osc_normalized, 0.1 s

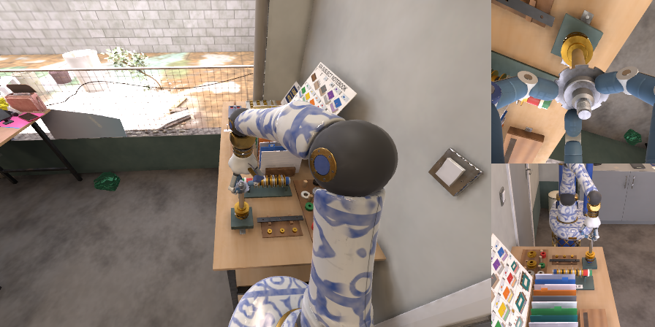R 481 132 211, 0 1 -100, 8 100 1, 36, tips 0 -24 132, 29 15 134, -18 11 132. Base. Camera 22 147 735, 74 -4 -68, -5 -100 0

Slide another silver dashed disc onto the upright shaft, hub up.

[-0.007, -0.012, -0.020, 0.015, 0.002, 0.000, 0.48, 0.000, -0.008, 0.002, 0.009, 0.012, 0.000, 0.000, 0.000, 0.000, 0.000, 0.000, 0.000]
